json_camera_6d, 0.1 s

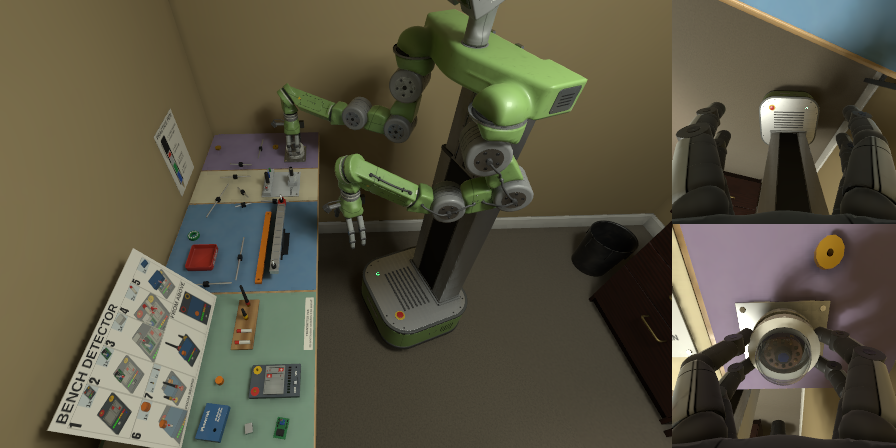R -190 -354 1575, 2 67 75, -3 -75 67, 65, tips 19 -41 146, 18 41 146, -18 41 146, -18 -40 146. L 46 12 1159, 1 67 74, -34 -70 63, 126, tips 18 74 147, 18 -74 147, -18 -74 147, -18 74 147. Base. Camera 974, -1 -67 -74
{"right": {"position": [-0.190, -0.354, 1.575], "rotation": [-0.999, 0.032, -0.009, -0.030, -0.745, 0.666], "gripper": 0.065, "thumb": [0.019, -0.041, 0.146], "index": [0.018, 0.041, 0.146], "middle": [-0.018, 0.041, 0.146], "ring": [-0.018, -0.040, 0.146]}, "left": {"position": [0.046, 0.012, 1.159], "rotation": [-0.939, 0.265, -0.221, -0.345, -0.695, 0.631], "gripper": 0.126, "thumb": [0.018, 0.074, 0.147], "index": [0.018, -0.074, 0.147], "middle": [-0.018, -0.074, 0.147], "ring": [-0.018, 0.074, 0.147]}, "base": [0.000, 0.000, 0.000]}

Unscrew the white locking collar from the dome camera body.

{"right": {"position": [-0.189, -0.353, 1.574], "rotation": [-0.999, 0.031, -0.008, -0.029, -0.745, 0.666], "gripper": 0.050, "thumb": [0.018, -0.017, 0.141], "index": [0.018, 0.008, 0.138], "middle": [-0.018, 0.006, 0.137], "ring": [-0.018, -0.007, 0.138]}, "left": {"position": [0.046, 0.012, 1.159], "rotation": [-0.939, 0.264, -0.222, -0.345, -0.696, 0.630], "gripper": 0.126, "thumb": [0.018, 0.074, 0.147], "index": [0.018, -0.074, 0.147], "middle": [-0.018, -0.074, 0.147], "ring": [-0.018, 0.074, 0.147]}, "base": [0.000, 0.000, 0.000]}
